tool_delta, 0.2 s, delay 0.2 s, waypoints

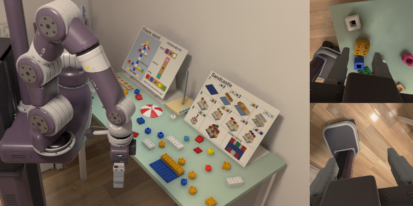R -54 738 713, 0 100 0, 5 0 -100, 94. L -345 994 1635, -1 100 1, 93 0 36, 44. Base. Camera 1057, 4 56 83, 100 -7 0

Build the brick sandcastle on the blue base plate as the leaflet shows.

R500500500500500500500 L498502530 B501500500
